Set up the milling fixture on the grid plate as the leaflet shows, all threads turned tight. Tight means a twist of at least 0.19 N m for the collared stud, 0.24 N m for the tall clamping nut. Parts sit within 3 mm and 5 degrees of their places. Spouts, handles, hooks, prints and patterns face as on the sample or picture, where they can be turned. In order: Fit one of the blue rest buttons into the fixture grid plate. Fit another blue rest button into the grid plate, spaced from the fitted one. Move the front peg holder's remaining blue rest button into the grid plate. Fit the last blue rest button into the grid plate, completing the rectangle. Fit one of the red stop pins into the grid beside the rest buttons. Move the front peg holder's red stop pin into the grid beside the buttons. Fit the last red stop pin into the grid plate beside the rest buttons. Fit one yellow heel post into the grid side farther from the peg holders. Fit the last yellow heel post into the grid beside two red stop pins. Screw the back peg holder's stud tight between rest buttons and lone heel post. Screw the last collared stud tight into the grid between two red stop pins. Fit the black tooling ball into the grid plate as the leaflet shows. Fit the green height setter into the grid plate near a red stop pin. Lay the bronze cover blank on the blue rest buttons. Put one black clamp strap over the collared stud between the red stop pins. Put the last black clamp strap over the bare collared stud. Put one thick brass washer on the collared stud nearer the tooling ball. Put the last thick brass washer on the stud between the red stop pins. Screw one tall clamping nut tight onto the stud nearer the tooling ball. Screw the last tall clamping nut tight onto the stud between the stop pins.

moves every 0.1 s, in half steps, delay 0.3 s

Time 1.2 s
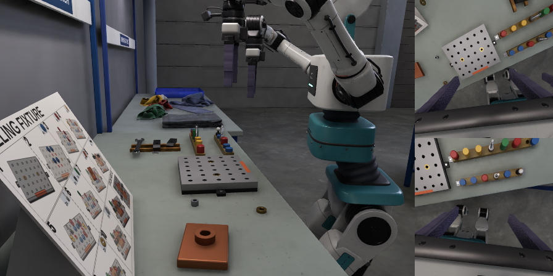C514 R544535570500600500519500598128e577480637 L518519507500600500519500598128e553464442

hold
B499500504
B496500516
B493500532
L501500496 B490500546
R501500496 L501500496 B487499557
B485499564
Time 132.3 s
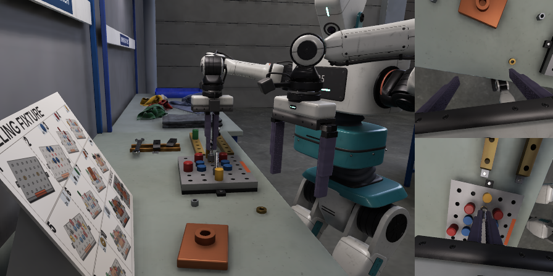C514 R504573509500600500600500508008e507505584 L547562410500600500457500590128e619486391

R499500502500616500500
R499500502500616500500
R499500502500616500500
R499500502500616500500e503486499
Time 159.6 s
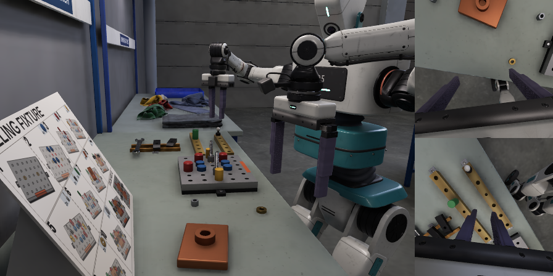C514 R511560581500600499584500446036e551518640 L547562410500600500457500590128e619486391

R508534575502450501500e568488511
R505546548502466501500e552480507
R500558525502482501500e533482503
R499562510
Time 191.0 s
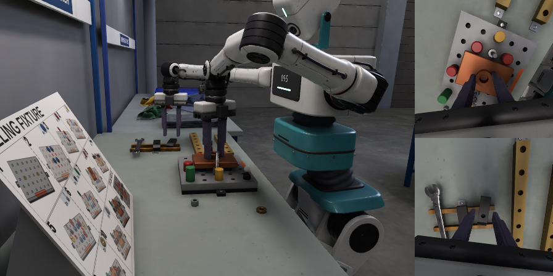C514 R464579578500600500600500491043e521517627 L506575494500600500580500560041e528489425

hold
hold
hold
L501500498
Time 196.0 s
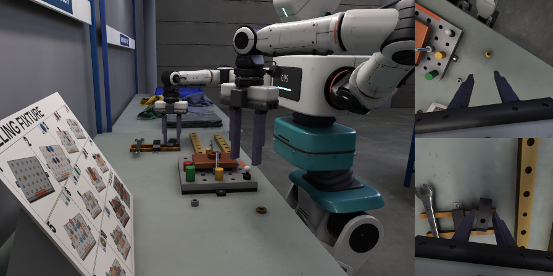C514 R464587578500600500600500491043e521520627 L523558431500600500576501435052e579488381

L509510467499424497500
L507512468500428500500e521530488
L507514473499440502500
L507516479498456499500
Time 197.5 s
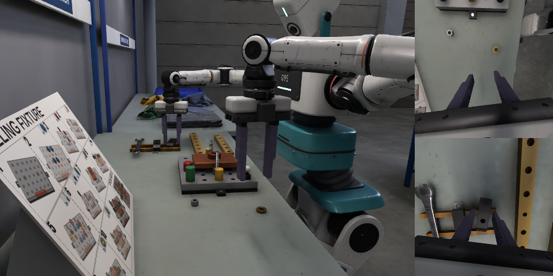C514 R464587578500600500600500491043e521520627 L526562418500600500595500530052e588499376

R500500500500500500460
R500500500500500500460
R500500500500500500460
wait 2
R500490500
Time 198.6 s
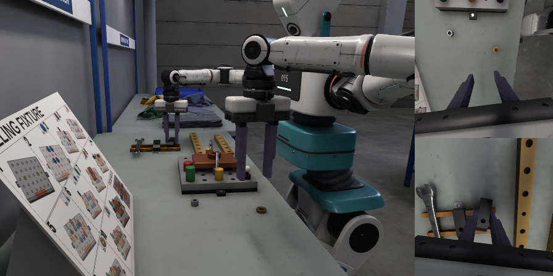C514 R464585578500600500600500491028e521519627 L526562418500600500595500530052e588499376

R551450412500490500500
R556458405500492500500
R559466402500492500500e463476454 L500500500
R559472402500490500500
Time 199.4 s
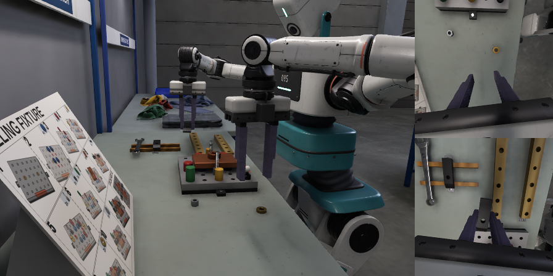C514 R484564545499600501600501502028e510511614 L526562418500600500595500530052e588499376

R547496423498492499500
R538502437498494499500
R526508454500496500500
R517512470
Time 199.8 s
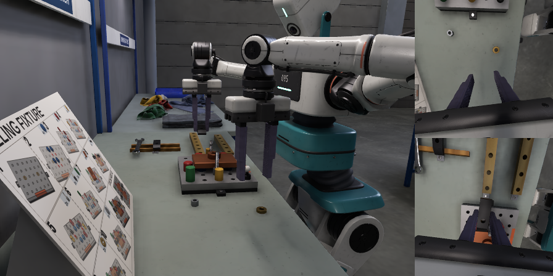C514 R497561524500600500600500509028e501508597 L526562418500600500595500530052e588499376

R510510484498498499500
hold
hold
hold
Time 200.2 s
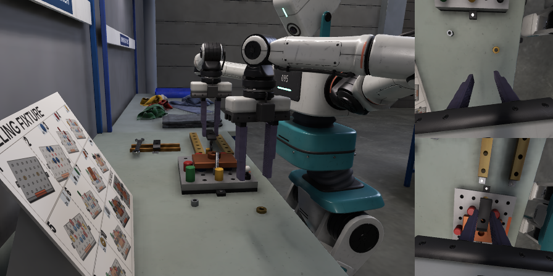C514 R503563513500600501599500512028e498508586 L526562418500600500595500530052e588499376

hold
R498500499500502500500
R498504499500504500500
R500510500e501498498
R502518501e500504500
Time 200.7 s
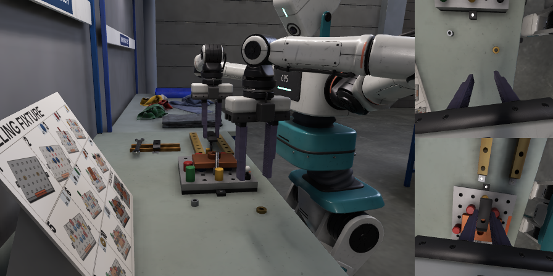C514 R504564512500600500599500513028e498508586 L526562418500600500595500530052e588499376

R500524500e499510502
R500528500
R500528500
R500526500
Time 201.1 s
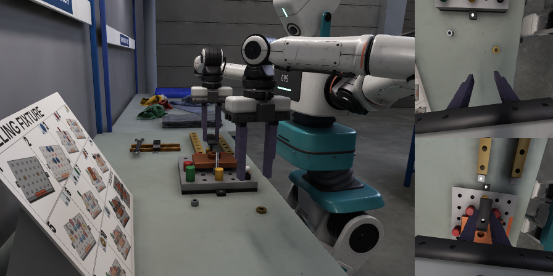C514 R504568512500600500599500511028e498510587 L526562418500600500595500530052e588499376

R500520500
R500514500
R502508501
hold
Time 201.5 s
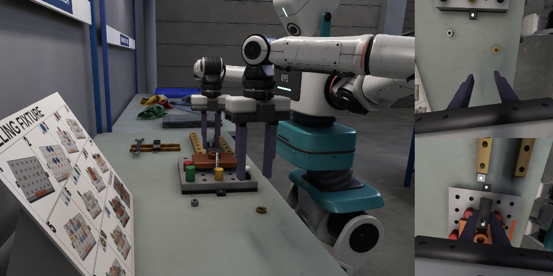C514 R504573512500600500599500511028e498512587 L526562418500600500595500530052e588499376

hold
R500498500
hold
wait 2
R500500500500500500511
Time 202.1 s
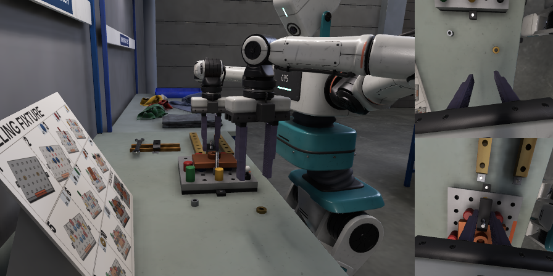C514 R504575512500600500599500511028e498513587 L526562418500600500595500530052e588499376

hold
hold
hold
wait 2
R500484500
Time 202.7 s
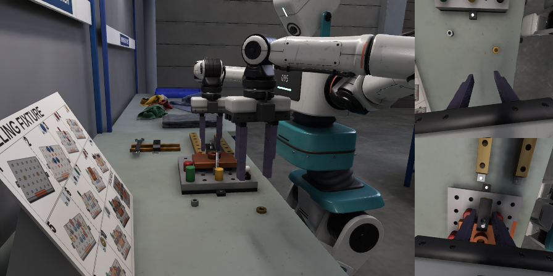C514 R504575512500600500599500511039e498513587 L526562418500600500595500530052e588499376

R500466500
R500450500
R499442502500504500505
R490452511500520500500
R477468524500538500500
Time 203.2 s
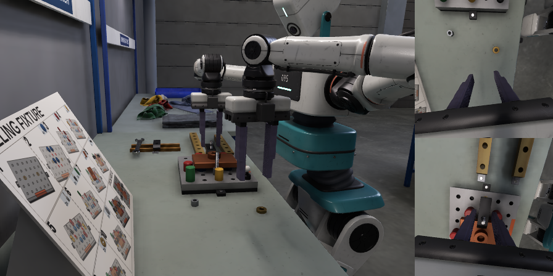C514 R504570512500600500599500511039e498511587 L526562418500600500595500530052e588499376

R466484537500554500500
R459492545502566501500
R457496546502572501500
R457498546500572500500
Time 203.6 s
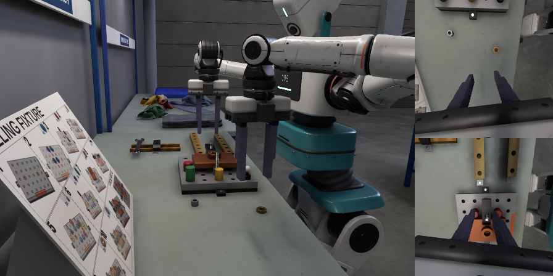C514 R500560516500600499600500491044e499506589 L526562418500600500595500530052e588499376

R457502546500570500500
R457502546500570500500
R457504546502572501500e516494533
R457504546502572501500
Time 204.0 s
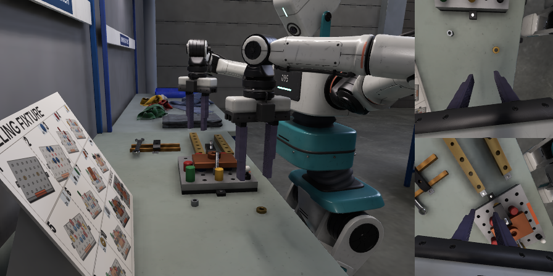C514 R491560526500600500580500440044e502506598 L526562418500600500595500530052e588499376

R457504545499570502500
R457508546500570500500
R459510547502570501500
R459510547502572501500
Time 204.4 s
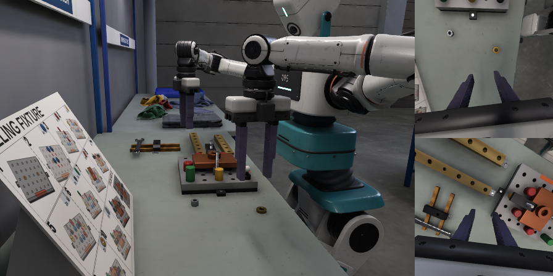C514 R481560537500600500536500407044e505505606 L526562418500600500595500530052e588499376

R457510545500572500500
R457510545500570500500
R457512546502570501500
R457516546502570501500
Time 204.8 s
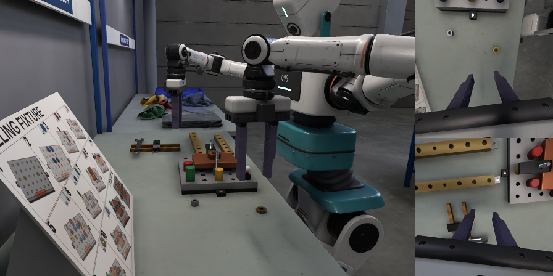C514 R471562547500600500482500402044e508507611 L526562418500600500595500530052e588499376

R457518546501570503500
R457520546501572503500e506502508
R457524545500572500500e504502506
R460530543500568500500
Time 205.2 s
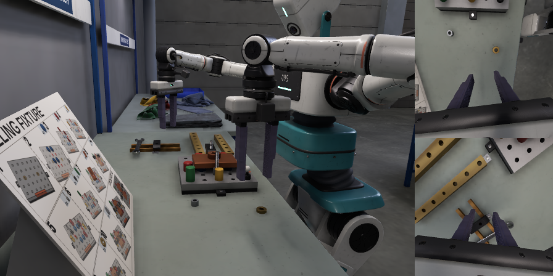C514 R462566557501600500433500426044e510508613 L526562418500600500595500530052e588499376

R466538539500558500500
R473540531502546501500
R483536518501526503500
R494526504499508502500
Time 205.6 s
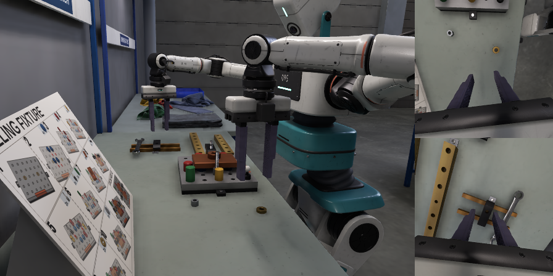C514 R452572567501600500405501470044e510510614 L526562418500600500595500530052e588499376

R500514500
hold
hold
hold
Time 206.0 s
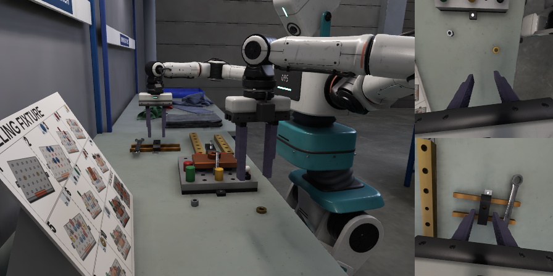C514 R449579570500600500401500487044e510513615 L526562418500600500595500530052e588499376

R498512499
R499524497
R499530497
R500530500
R500524500
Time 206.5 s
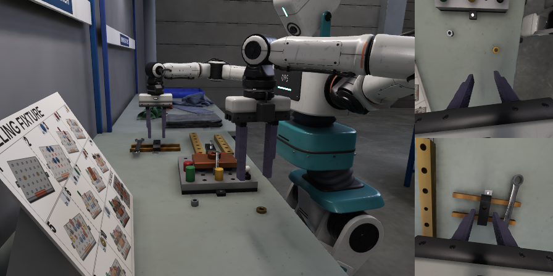C514 R449580570500600500401500487044e510514615 L526562418500600500595500530052e588499376

R500516500
R500510500
hold
hold
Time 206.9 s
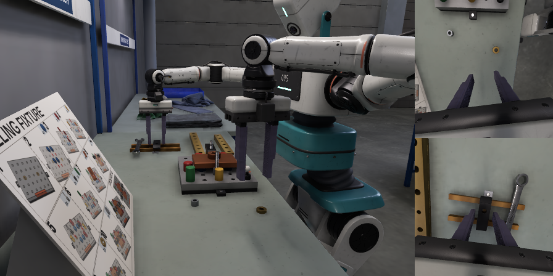C514 R449586570500600500401500487044e510516614 L526562418500600500595500530052e588499376

R500498500
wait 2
R500500500500500500460
R500500500500500500460
R500500500500500500460
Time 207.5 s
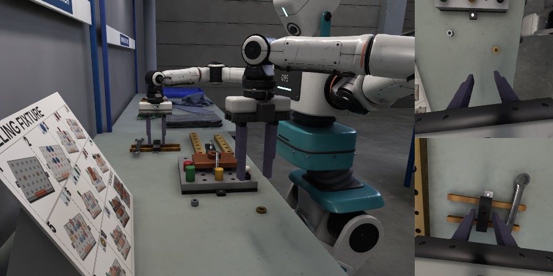C514 R449587570500600500401500487044e510516614 L526562418500600500595500530052e588499376

hold
R500500500500500500472
R500500500
R500490500
R501472498500498500500
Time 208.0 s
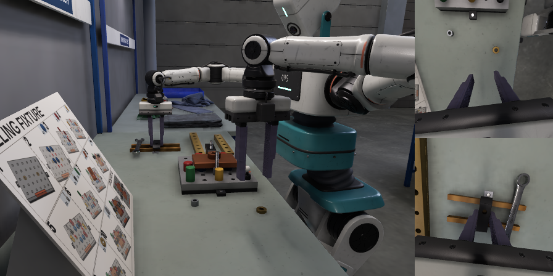C514 R449587570500600500401500487028e510516614 L526562418500600500595500530052e588499376

R510454482500486500500
R524442460500464500500
R535442440502444501500
R544452428500432500500
R550462422500426500500e488482479
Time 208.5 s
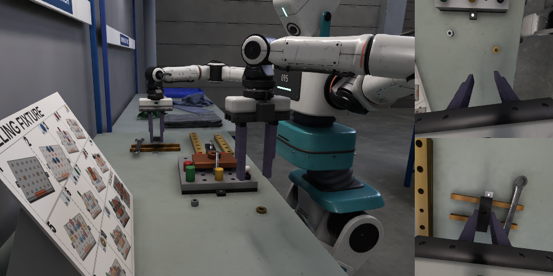C514 R450582569501600500402500482028e510515614 L526562418500600500595500530052e588499376

R550468422500426500500e484480471
R549474419498426499500e482484466
R549478419499424497500e483486464
R548478421500424500500e480492459
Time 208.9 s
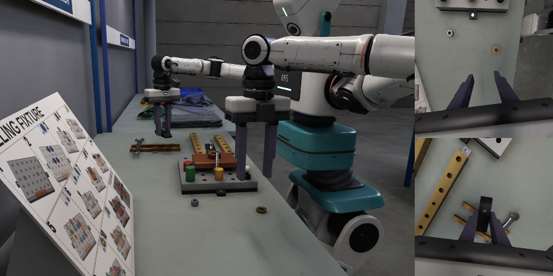C514 R461571551499600501427500432028e507509609 L526562418500600500595500530052e588499376

R550482422500426500500e481494457
R551484420498426499500e481490451
R548486421498426499500
R548486421500426500500
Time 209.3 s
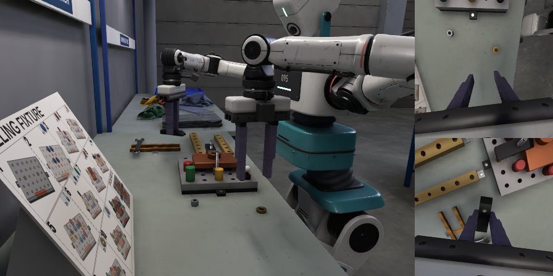C514 R470566536500600501470501405028e504507603 L526562418500600500595500530052e588499376

R551488420500424500500
R551488420500424500500
R548490421499426497500
R548492421499426497500
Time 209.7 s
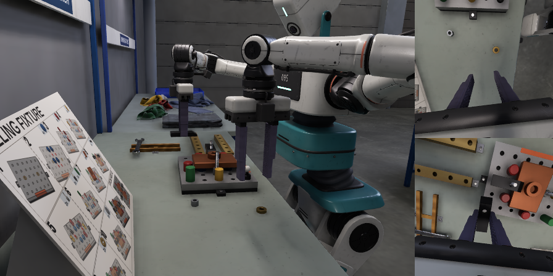C514 R481563518500600500527500404028e499505590 L526562418500600500595500530052e588499376

R548494421498426499500
R548494421497426501500
R550498422499424502500
R546502427500430500500
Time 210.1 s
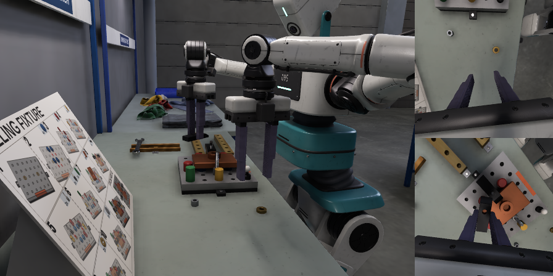C514 R493562501501600501576500435028e497505574 L526562418500600500595500530052e588499376

R539504435498440499500
R529506451498452499500
R521510469500468500500
R510508482500484500500
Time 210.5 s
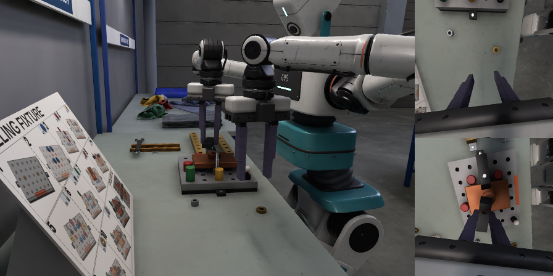C514 R503562483500600501599500486028e498505557 L526562418500600500595500530052e588499376

hold
R500500500
hold
hold
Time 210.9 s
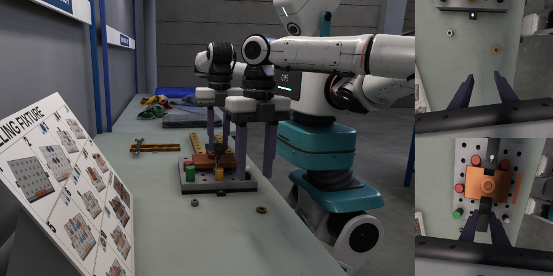C514 R508564475500600500599500513028e499506549 L526562418500600500595500530052e588499376

R501500504
R500502506500502500500
R501510504
R502518501
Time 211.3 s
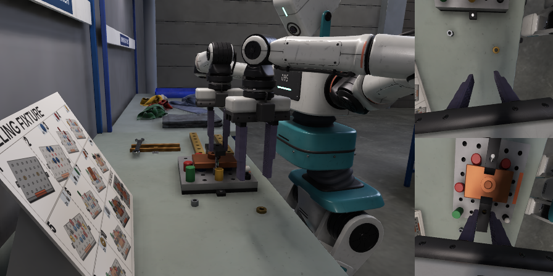C514 R508564475500600500599500513028e499506549 L526562418500600500595500530052e588499376

R500524500
R500528500
R500528500
R500526500
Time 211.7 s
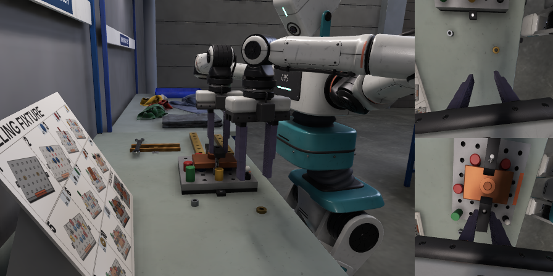C514 R508566476500600500599500512028e499507550 L526562418500600500595500530052e588499376

R500520500
R500514500
hold
hold
